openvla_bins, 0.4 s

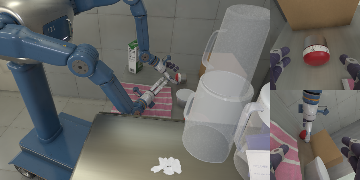R 123 -14 1043, 60 -52 61, 33 -53 -78, 108, tips 0 -63 145, 12 62 147, -12 62 147. L 244 -87 1202, 82 46 34, -12 72 -69, 102, tips 0 60 146, 12 -59 147, -12 -59 147. Camera 717, 1 -79 -61

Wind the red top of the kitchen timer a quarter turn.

128 128 128 128 128 128 219 128 128 128 128 128 128 128 128 128 136 137 134 128 130 100 145 128 125 128 128 138 128 128 137 128
